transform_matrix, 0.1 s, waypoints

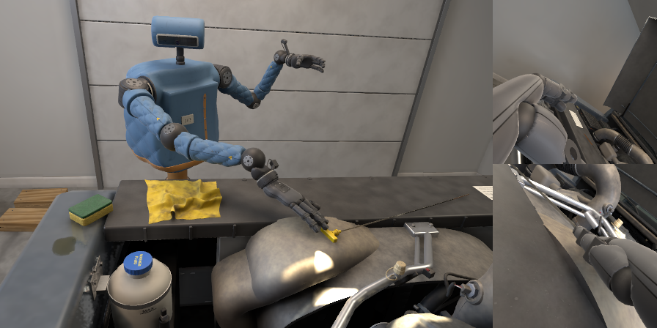R 807 -290 -17, 29 -2 -96, 96 -6 29, 27, tips 59 103 74, 33 140 100, 6 154 100, -22 144 97. L 418 463 286, 67 -74 -7, -74 -67 -7, 96, tips 17 13 122, 29 -106 124, 6 -107 125, -18 -107 121. Camera 1145 -1039 578, -51 73 -45, 80 60 7
right matrix: 0.063 0.955 0.290 0.807 0.998 -0.060 -0.019 -0.290 -0.001 0.290 -0.957 -0.017; gripper: 0.027; thumb: 0.059 0.103 0.074; index: 0.033 0.140 0.100; middle: 0.006 0.154 0.100; ring: -0.022 0.144 0.097
left matrix: -0.002 -0.742 0.670 0.418 -0.101 -0.667 -0.738 0.463 0.995 -0.070 -0.074 0.286; gripper: 0.096; thumb: 0.017 0.013 0.122; index: 0.029 -0.106 0.124; middle: 0.006 -0.107 0.125; ring: -0.018 -0.107 0.121

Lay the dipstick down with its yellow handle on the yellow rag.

right matrix: 0.063 0.959 0.276 0.800 0.998 -0.060 -0.018 -0.292 -0.001 0.277 -0.961 -0.018; gripper: 0.026; index: 0.034 0.142 0.097; middle: 0.006 0.153 0.102
left matrix: -0.004 -0.742 0.670 0.418 -0.102 -0.667 -0.738 0.464 0.995 -0.071 -0.073 0.286
